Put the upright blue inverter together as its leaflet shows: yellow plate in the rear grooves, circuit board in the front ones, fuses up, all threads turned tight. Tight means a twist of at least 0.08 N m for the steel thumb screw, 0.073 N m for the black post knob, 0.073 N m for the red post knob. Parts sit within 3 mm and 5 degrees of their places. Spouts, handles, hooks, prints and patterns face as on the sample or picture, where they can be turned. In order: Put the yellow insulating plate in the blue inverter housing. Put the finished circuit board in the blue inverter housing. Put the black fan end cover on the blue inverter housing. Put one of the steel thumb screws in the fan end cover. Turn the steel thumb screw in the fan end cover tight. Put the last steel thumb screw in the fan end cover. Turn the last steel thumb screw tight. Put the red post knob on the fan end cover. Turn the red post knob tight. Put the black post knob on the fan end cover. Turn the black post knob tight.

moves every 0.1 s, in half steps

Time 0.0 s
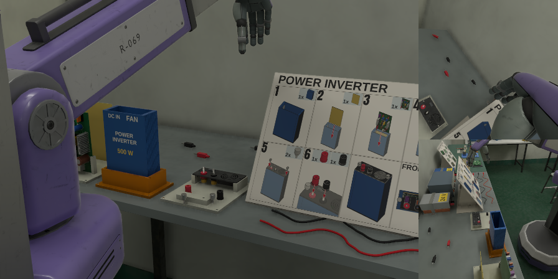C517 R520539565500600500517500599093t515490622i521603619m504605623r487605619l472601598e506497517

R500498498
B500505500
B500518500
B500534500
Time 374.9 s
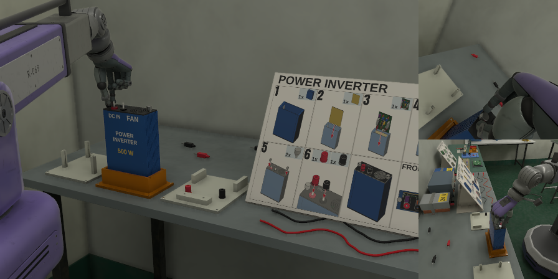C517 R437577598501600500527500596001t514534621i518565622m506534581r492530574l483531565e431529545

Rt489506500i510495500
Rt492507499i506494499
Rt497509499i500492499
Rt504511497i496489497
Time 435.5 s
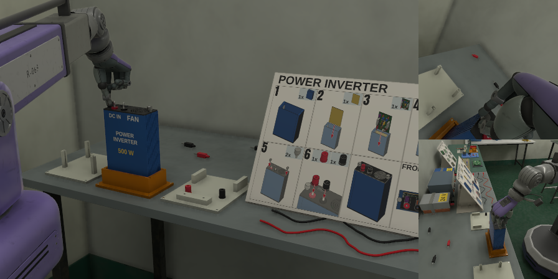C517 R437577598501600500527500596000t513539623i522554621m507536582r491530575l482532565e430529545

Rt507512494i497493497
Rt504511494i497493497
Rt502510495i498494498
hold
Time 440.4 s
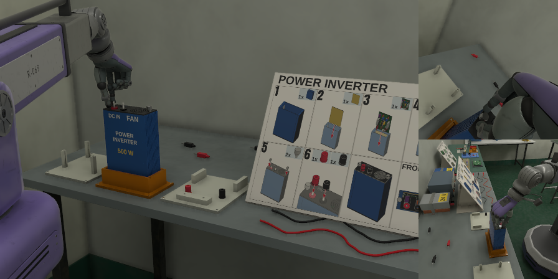C517 R437577598501600500527500596001t514534622i518565623m507534582r491530575l482532565e431529545

Rt489506500i511494499
Rt493508499i505493499
Rt499510498i498491498
Rt505514496i494488496
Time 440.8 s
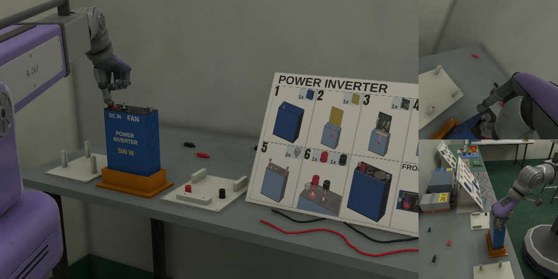C517 R437577598501600500527500596000t509538623i527557622m507535582r491530575l482532565e430529545

Rt507511497i495491497
Ri497495498
Rt506510497
Rt506511496i497495498
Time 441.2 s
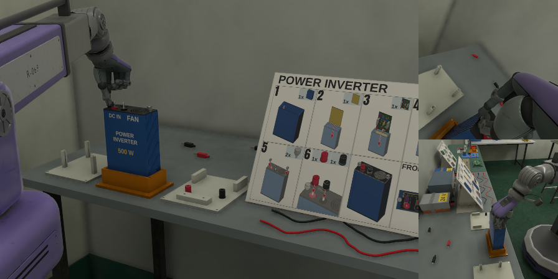C517 R437577598501600500527500596000t513539623i523554621m507536582r491530575l482532565e430529545

Rt506512495i497494498
Rt506512494i497493498
Ri497493497
Rt503510495
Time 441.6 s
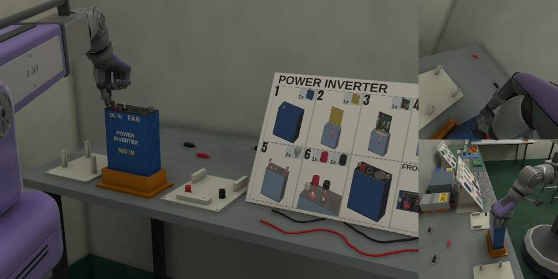C517 R437577598501600500527500596000t518542621i519554620m507535581r491530575l482532565e430529545

hold
Rt499495501i498507502
Rt499493501i498510502
Rt499491501i498511502
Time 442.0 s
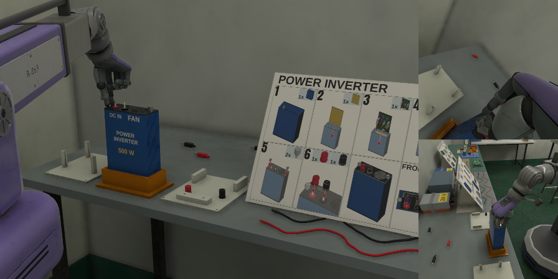C517 R437577598501600500527500596000t518537621i516562622m507534582r491530575l482532565e430529545

Rt497494500
Rt493498500i505502501
Rt489502500i510498500
Rt488506500i511495499
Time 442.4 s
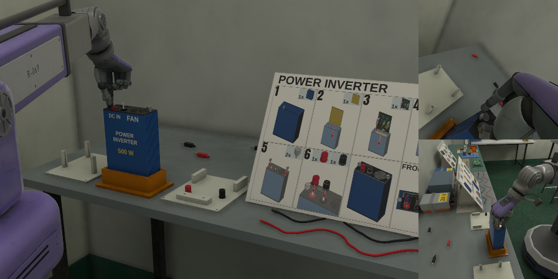C517 R437577598501600500527500596000t511535622i523564623m507534582r491530575l482532565e431529545

Rt492507500i507494499
Rt497509499i501492499
Rt503512497i496489497
Rt506515496i494488496
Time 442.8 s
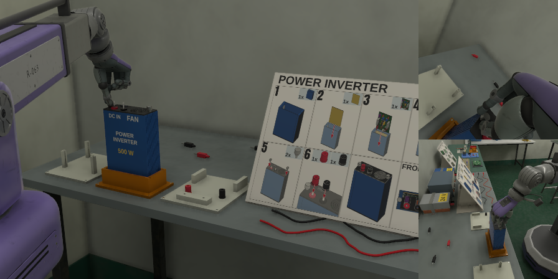C517 R437577598501600500527500596000t511539623i525553621m507536582r491530575l482532565e430529545

Rt507511497i496494498
hold
Rt506511496i497495498
Rt506511495i497494498
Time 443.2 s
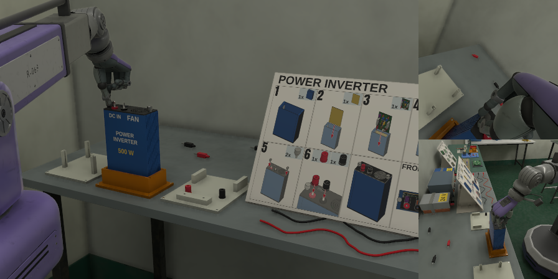C517 R437577598501600500527500596000t515540623i522554621m507536582r491530575l482532565e430529545

Rt505512494i496494498
Rt504511494
Ri497494498
hold
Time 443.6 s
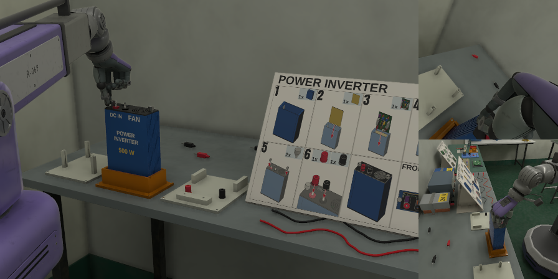C517 R437577598501600500527500596000t518542621i518553620m507535581r491530575l482532565e430529545

hold
Rt499495501i498509502
Rt499492501i498512503
Rt499492501i498512502
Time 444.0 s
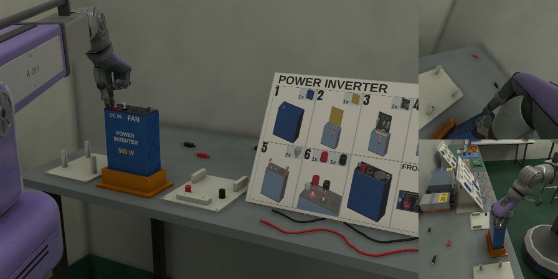C517 R437577598501600500527500596000t518536622i516563622m507534582r491530575l482532565e430529545

Rt495495500i502506501
Rt490500500i508500500
Rt487504500i511496500
Rt490506500i510494499
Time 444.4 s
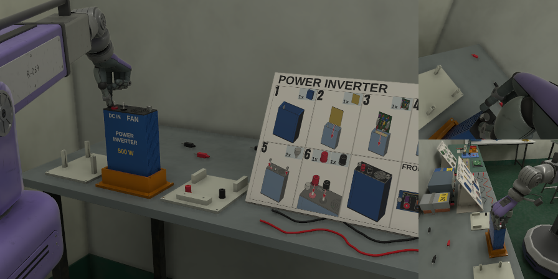C517 R437577598501600500527500596000t510536622i525563623m507535582r491530575l482532565e430529545

Rt494508499i503493499
Rt501511498i497490498
Rt505515496i494487496
Rt507511497i496492497
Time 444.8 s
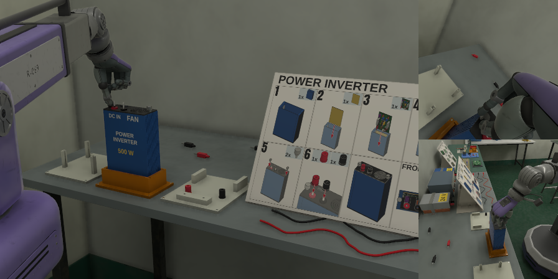C517 R437577598501600500527500596000t511539623i524554621m507536582r491530575l482532565e430529545

Ri497495498
Rt506511496
Rt506511495i497494498
Rt506512495i497494498
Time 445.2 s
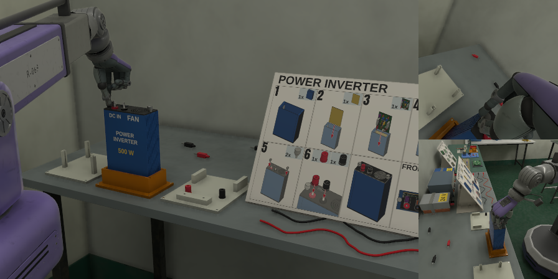C517 R437577598501600500527500596000t515540622i522555621m507535582r491530575l482532565e430529545

Rt506512494i497493497
Ri497493497
hold
Rt502509495
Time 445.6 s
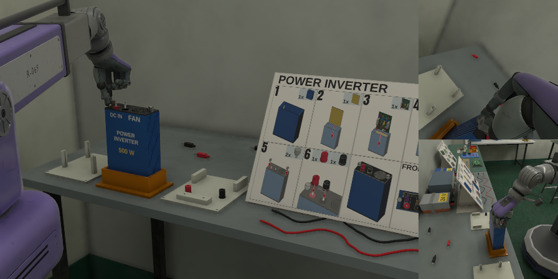C517 R437577598501600500527500596000t518542621i518554620m507535581r491530575l482532565e430529545

Rt499495501i498508502
Rt499492501i498510502
Rt499491501i498511502
Rt497494500i500506501
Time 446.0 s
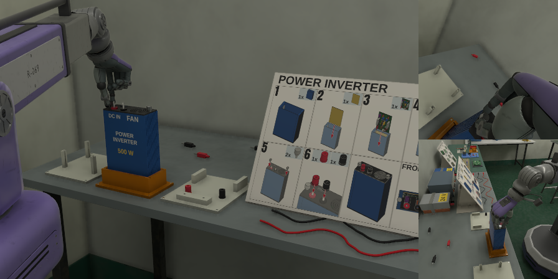C517 R437577598501600500527500596000t518534621i516564622m507534582r491530575l482532565e430529545

Rt492498500i505501501
Rt488503500i510497500
Rt488506500i511494499
Rt492508500i506494499
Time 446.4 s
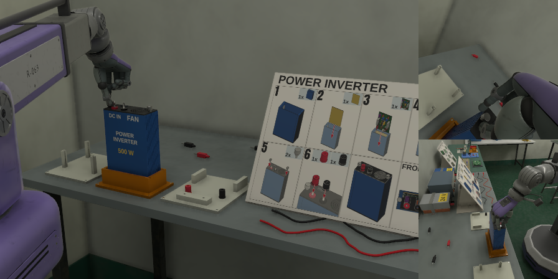C517 R437577598501600500527500596000t509536622i527561622m507535582r491530575l482532565e430529545

Rt498510498i499492498
Rt504513497i495489497
Rt506515496i495488496
Rt507510497i497494498
hold
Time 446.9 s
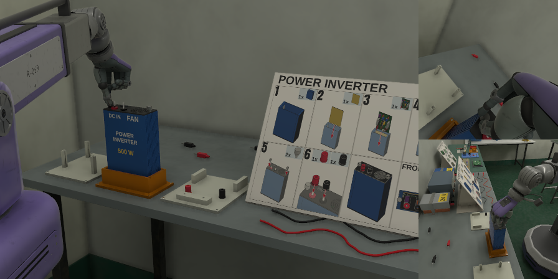C517 R437577598501600500527500596000t511539623i524554621m507536582r491530575l482532565e430529545

Rt506511496i497495498
Rt506511495i496494498
Rt506512495
Rt506512494i497493497
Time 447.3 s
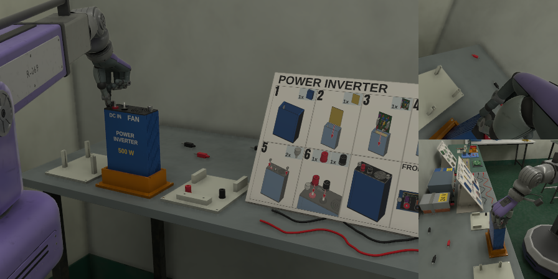C517 R436577598501600500527500596000t516541622i520554621m507535581r491530575l482532565e430529545

Ri498493497
hold
hold
Rt499505497i500498499
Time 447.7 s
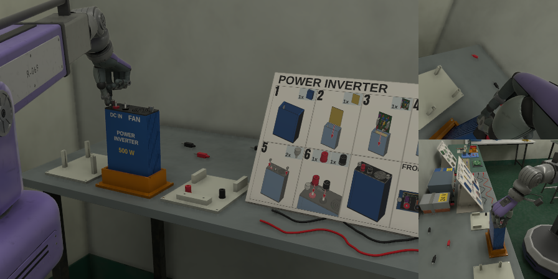C517 R437577598501600500527500596000t518542621i518554620m507535581r491530575l482532565e430529545

Rt499496500i498506502
Rt499491501i497512502
Ri498511502
Rt499494501
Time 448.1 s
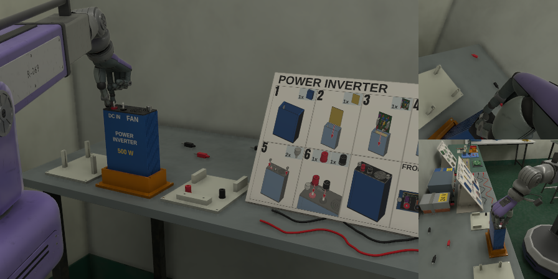C517 R437577598501600500527500596000t517534621i515565622m507534582r491530575l482532565e431529545

Rt498498500
Rt498499500i501501500
Rt501500500i500499500
Rt500499500i500499500m500501502r500500501l500500502
Rt499498501i500497500m500501503r500501503l500501505
